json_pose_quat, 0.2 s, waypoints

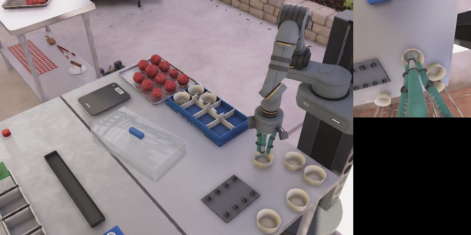R 399 -23 64, 0 0 -100, -87 -50 0, 26. Base. Camera 1218 541 1092, -44 -60 -66, -78 62 -5
{"arm": {"position": [0.399, -0.023, 0.064], "rotation": [0.001, -0.865, 0.501, 0.003], "gripper": 0.026}, "base": [0.000, 0.000, 0.000]}

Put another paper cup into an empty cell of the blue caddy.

{"arm": {"position": [0.399, -0.023, 0.063], "rotation": [0.001, -0.866, 0.501, 0.002]}}
